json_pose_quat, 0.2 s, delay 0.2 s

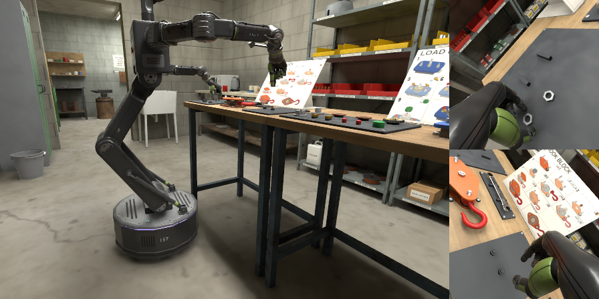R 522 -448 993, 0 0 -100, 73 68 0, 14, tips 15 26 124, 15 68 125, 6 44 74, -10 40 66, -21 39 60. L 519 295 883, 0 -1 -100, -98 18 0, 17, tips 15 -24 124, 15 -69 125, 7 -43 74, -10 -40 66, -21 -39 59. Base. Camera -161 -1466 996, 38 89 -26, 92 -39 1
{"right": {"position": [0.522, -0.448, 0.993], "rotation": [0.000, -0.399, -0.917, 0.000], "gripper": 0.014, "thumb": [0.015, 0.026, 0.124], "index": [0.015, 0.068, 0.125], "middle": [0.006, 0.044, 0.074], "ring": [-0.010, 0.040, 0.066], "little": [-0.021, 0.039, 0.060]}, "left": {"position": [0.519, 0.295, 0.883], "rotation": [0.001, 0.642, -0.767, 0.003], "gripper": 0.017, "thumb": [0.015, -0.024, 0.124], "index": [0.015, -0.069, 0.125], "middle": [0.007, -0.043, 0.074], "ring": [-0.010, -0.040, 0.066], "little": [-0.021, -0.039, 0.059]}, "base": [0.000, 0.000, 0.000]}

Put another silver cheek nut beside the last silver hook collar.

{"right": {"middle": [0.006, 0.043, 0.074], "little": [-0.021, 0.038, 0.059]}, "left": {"position": [0.519, 0.295, 0.881], "rotation": [0.001, 0.642, -0.767, 0.002], "gripper": 0.000, "thumb": [0.015, -0.034, 0.124], "index": [0.015, -0.061, 0.126]}}
